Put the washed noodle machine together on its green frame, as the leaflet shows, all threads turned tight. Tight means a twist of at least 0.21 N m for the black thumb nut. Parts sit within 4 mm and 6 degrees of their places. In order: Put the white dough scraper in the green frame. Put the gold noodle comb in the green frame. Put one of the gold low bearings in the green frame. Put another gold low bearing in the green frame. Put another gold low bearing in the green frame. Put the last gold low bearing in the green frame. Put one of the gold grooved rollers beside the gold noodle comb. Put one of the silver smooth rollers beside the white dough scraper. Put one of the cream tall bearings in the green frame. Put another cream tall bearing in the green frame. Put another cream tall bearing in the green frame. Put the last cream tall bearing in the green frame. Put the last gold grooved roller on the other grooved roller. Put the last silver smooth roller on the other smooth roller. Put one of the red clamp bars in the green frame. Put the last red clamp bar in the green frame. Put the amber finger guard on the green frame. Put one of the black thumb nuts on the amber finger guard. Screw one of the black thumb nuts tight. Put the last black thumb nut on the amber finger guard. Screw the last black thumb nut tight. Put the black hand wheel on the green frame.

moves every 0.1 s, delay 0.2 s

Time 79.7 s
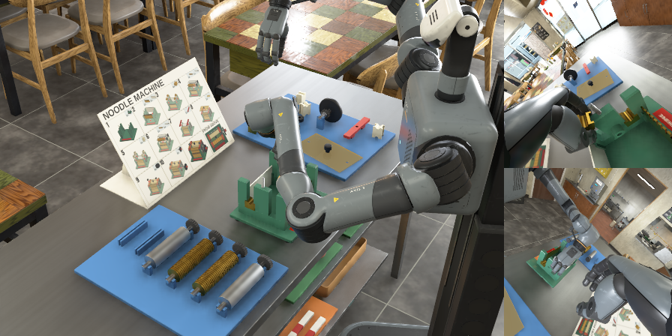C536 R521708665500600500457500410032t516523624i526571625m506571625r485571621e615674688 L526764618498600502447501415011t517465622i525440623m506436623r486438621e536732514

L500518499i500501500m500501500
L500516499t500498500i500502500m500502500
L499512500
L499509499i500502500r500501500
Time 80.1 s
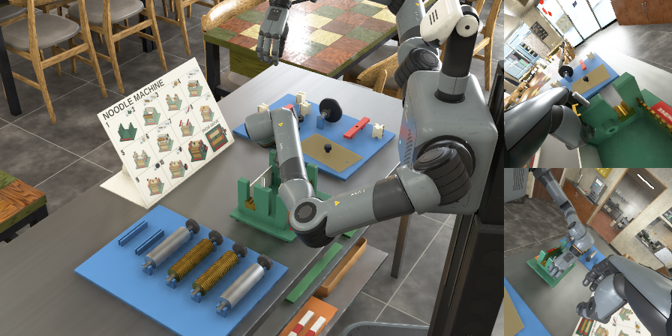C536 R522708665500600500457500410032t516523624i526571625m506571625r485571621e615674688 L526773618498600502447501415002t518458620i525442623m506437623r486440620e538735514

L500500500500500500500t500498500i500502500m500502500
hold
Lt500497500i500502500r500501500
Li500503499m500501500
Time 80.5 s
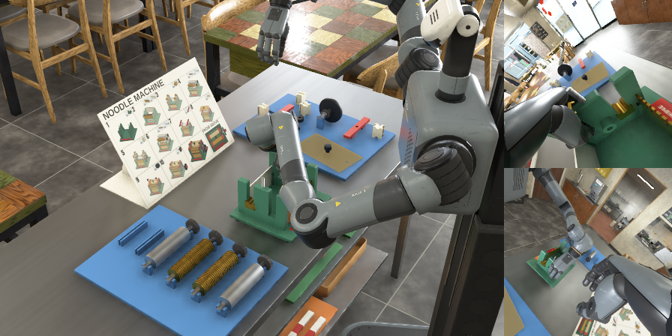C536 R522708665500600500457499410032t516523624i526571625m506571625r485571621e615674688 L526775618498600502447501415000t518457620i524443623m506439623r486441621e538736514

Lt500497499m500502500
Lt499512503i500495501m500498501r500498500
Lt499515503r500497500
Lt500522503i501489501m500492501r499492500
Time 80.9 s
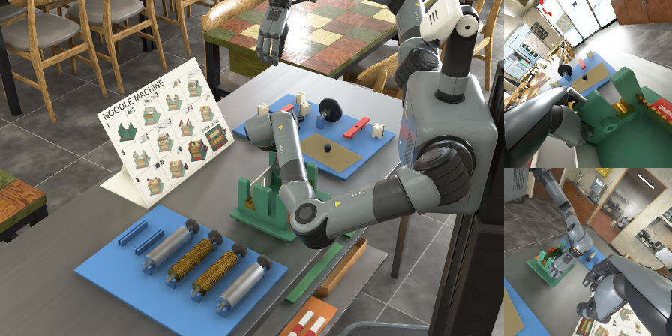C536 R522708665500600500457500410032t516523624i526571625m506571625r485571621e615674688 L526775618498600503447501415000t517456621i524444623m506441623r486441621e538736514

Lt500524501i501486501m500488501r499490500
Lt500516500i501487500m500487500r499489500
Lt500505500r499491500
Lt500498500
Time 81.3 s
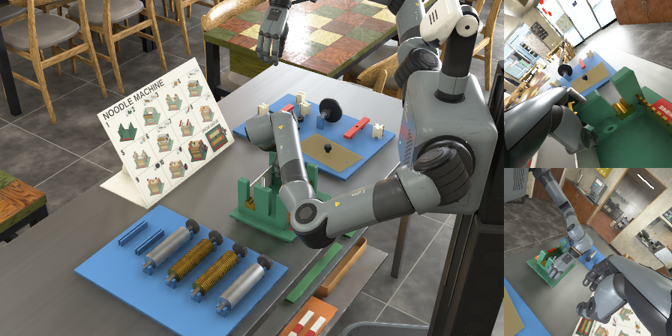C536 R522708665500600500457499410032t516523624i526571625m506571625r485571621e615674688 L526775618498600503447501415027t517478624i525434624m506434625r486434621e538736514

hold
hold
L500500499
L500492499
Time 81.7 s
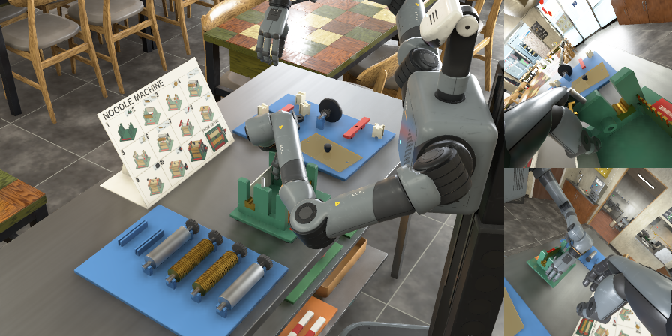C536 R522708665500600500457499410032t516523624i526571625m506571625r485571621e615674688 L526775618498600503447501415041t517483624i526426624m506425624r485425621e538736514

L499482498499501499500
L499475498
L500474499500501501500
L502478498503501505500
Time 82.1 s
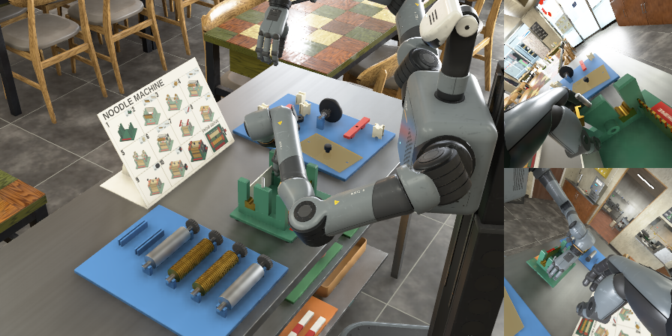C536 R521708665500600500457500410032t516523624i526571625m506571625r485571621e615674688 L526770618499600502446501416040t517482624i526426624m506425624r485425621e538734514

L504484497506500510500
L506489496508500513500
L506491495509500515500
L506493496510500515500
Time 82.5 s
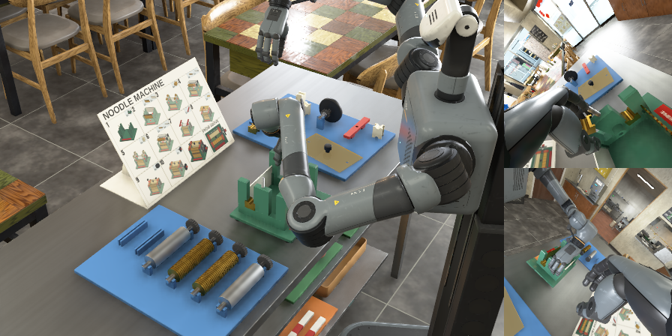C536 R521708665500600499457499410032t516523624i526571625m506571625r485571621e615674688 L526761617488599508446500416040t517482624i526426624m506425624r485425621e536732511

L505493497510500515500
L505494497510500515500
L506494496510500515500
L504495497508500512500
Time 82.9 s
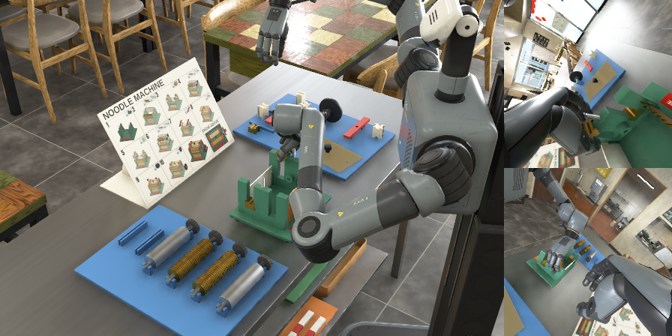C536 R521708665500600499457499410032t516523624i526571625m506571625r485571621e615674688 L528757616466591522446500416040t517482624i526426624m506425624r485425621e539735502

L503497498505500508500
L502499499502500505500
hold
L500500500
